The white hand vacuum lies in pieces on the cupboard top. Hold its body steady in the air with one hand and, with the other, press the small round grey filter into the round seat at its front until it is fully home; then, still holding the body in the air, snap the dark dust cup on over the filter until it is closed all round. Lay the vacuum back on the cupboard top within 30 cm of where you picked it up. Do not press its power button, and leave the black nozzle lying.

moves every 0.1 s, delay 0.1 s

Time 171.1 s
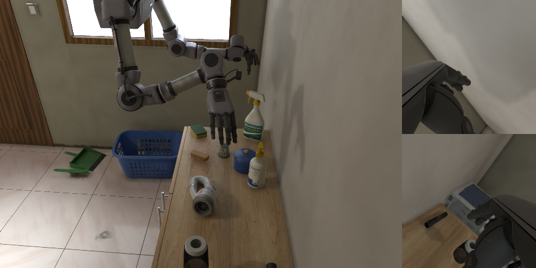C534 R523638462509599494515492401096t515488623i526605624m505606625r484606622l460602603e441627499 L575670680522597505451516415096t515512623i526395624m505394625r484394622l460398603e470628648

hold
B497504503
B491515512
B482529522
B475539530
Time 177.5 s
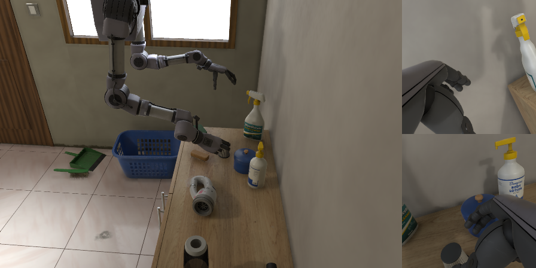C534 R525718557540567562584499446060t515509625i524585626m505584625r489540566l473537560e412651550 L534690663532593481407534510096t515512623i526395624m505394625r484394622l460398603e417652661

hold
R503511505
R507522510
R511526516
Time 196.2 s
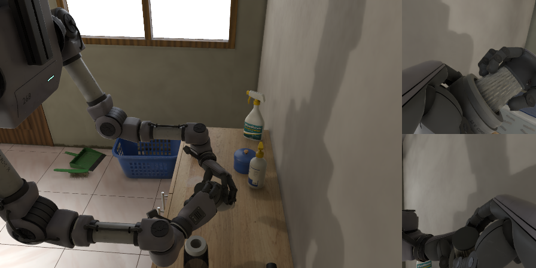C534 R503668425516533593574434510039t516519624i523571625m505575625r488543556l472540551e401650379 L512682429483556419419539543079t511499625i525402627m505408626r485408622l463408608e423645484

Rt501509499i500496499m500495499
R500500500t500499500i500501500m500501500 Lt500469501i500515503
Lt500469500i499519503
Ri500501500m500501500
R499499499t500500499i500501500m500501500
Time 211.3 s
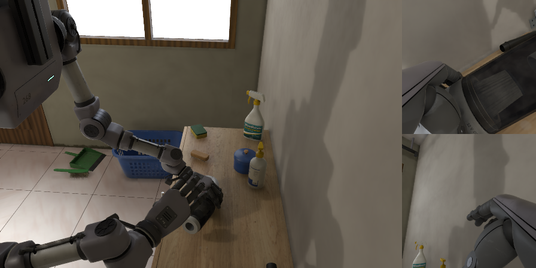C534 R488644399521542588565427519096t516490624i526603625m505604626r484604622l461599605e382646347 L509731470530591471411537526080t504501624i525403627m505408625r485407621l462406607e407650491

Li500513502l502502501
L500500500t501477502i500510502m500509500r501505500l501502501
Lt500492501i500503501m500503500r500502500l500501500
Lt500500501i500499500m500499500r500499500l500499500
Lt500499500
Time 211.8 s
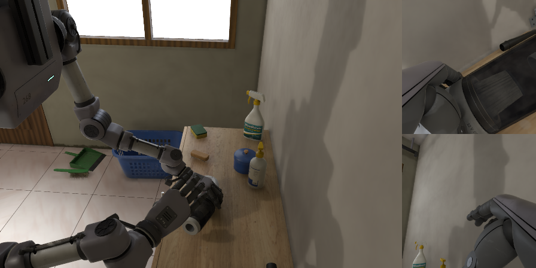C534 R488644399521542588565427519096t516490624i526603625m505604626r484604622l461599605e382646347 L509731470530591471411537526084t504503624i525401626m505408626r485407621l462406607e407650491

Lt500497501m500498500r500498500
Lt500495501i500501500l500498499
Lt500498501i500499500m500497500r500497500l499497499
Lt500498501m500496500r500496500l499497498
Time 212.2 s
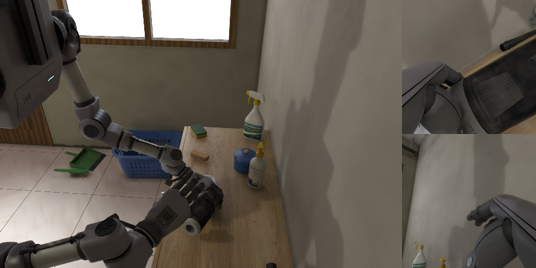C534 R488644399521542588565427519096t516490624i526603625m505604626r484604622l461599605e382646347 L509731470530591471411537526090t503508623i525400626m505406626r485405621l462406607e407650490

Ll499496498
hold
Lt500497501
hold
Lt500498501
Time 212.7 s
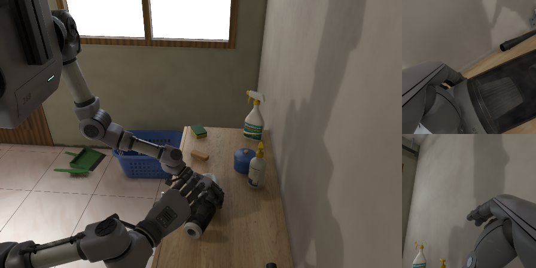C534 R488644399521542588565427519096t516490624i526603625m505604626r484604622l461599605e382646347 L509731470530591471411537526091t503507623i525399626m505403626r485402621l461401605e407650490

hold
Lt501497501i500501500
hold
hold
hold
hold
Lt500496501
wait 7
Lt501496501
Lt501495501i500499499
Lt501495501i500499499
Lt501495501i500498499
Lt501495501i500498499
Lt501494501i500497499
hold
Li500497499
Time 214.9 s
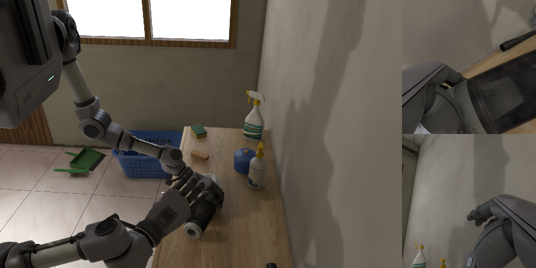C534 R488644399521542588565427519096t516490624i526603625m505604626r484604622l461599605e382646347 L508731470530591471411537526086t504502624i526398626m505403626r485402621l461401605e407650491

Li500498499
Lt500498501
L500500500499500500500t500498500
Lt500498500
Li500498499
Lt500499500
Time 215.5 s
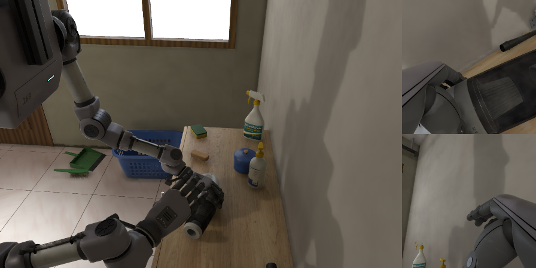C534 R488644399521542588565427519096t516490624i526603625m505604626r484604622l461599605e382646347 L508731470530591471411537526086t504501624i526398625m505403626r485402621l461401605e407650491

hold
Lt500499500
Lt500500499
Li500497498
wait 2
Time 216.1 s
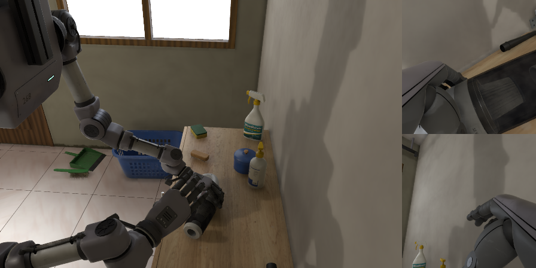C534 R488644399521542588565427519096t516490624i526603625m505604626r484604622l461599605e382646347 L508731470530591471411537526087t504502623i526398626m505403626r485402621l461401605e407650491

Lt500499501i500496498
hold
Lt500499501
L501499500t500499500i501495498
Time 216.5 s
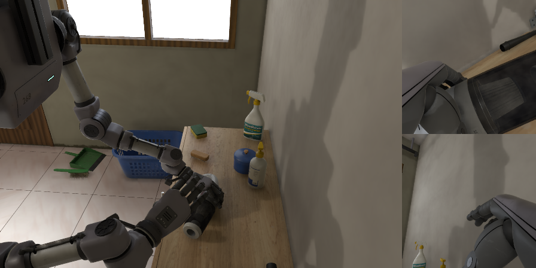C534 R488644399521542588565427519096t516490624i526603625m505604626r484604622l461599605e382646347 L508731471529591471411537526087t504503623i526398626m505403626r485402621l461401605e407650491

L499494502
L497487504
L494479506i500499500
L492471508i500501500
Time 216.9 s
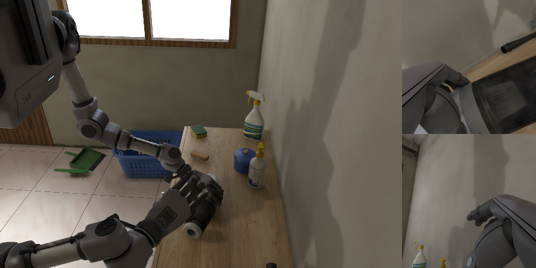C534 R488644399521542588565427519096t516490624i526603625m505604626r484604622l461599605e382646347 L507727472529591471411537526087t504503623i526398625m505403626r485402621l461401605e404651491

L491463510t500501501i500502501
L491460509t502503501m500499500r500499500
L492463507t506505500i500500501m500495499r500495500l500498499
L495473505t508505500i500499500m500494500r499494500
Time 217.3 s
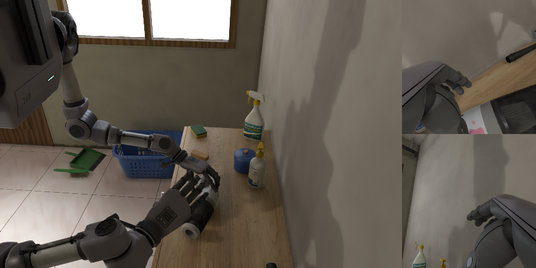C534 R488644399521542588565427519096t516490624i526603625m505604626r484604622l461599605e382645347 L504712475530591471411537526089t505505624i525399626m505402626r485401622l461401605e393652492

L498485503t507504500i500498500m500495500r500496500
Lt505503500
hold
hold
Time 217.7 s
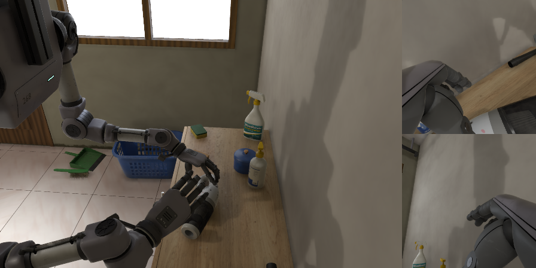C534 R488644399521542588565427519096t516490624i526603625m505604626r484604622l461599605e382646347 L503706476529591471411537526096t514510624i525399626m505397626r484396622l461399604e389652493

L500500500t501500500i500498499
hold
hold
hold
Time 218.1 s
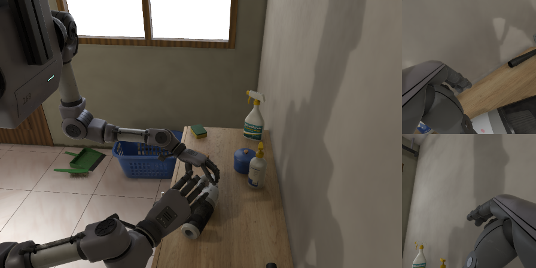C534 R488644399521542588565427519096t516490624i526603625m505604626r484604622l461599605e382646347 L503706476529591471411537526096t515510624i525401626m505396626r484396622l461399604e389652493

hold
hold
hold
hold
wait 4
